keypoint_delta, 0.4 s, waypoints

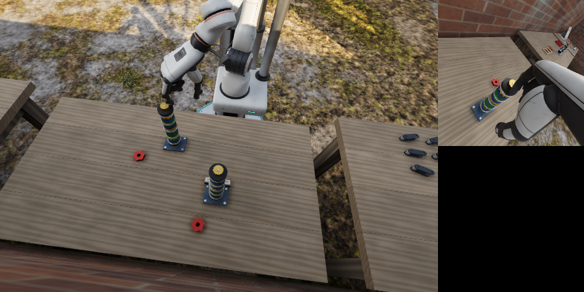R -109 573 520, -1 100 -1, -94 -1 -35, 49, tips 21 16 177, 22 111 177, 9 62 105, -14 57 93, -30 55 84. Base. Camera 853, 3 87 49, 100 -4 0

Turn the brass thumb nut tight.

R502501488507499503497500498t501500500i500512501m500500499r500500500l500500500 B500500500
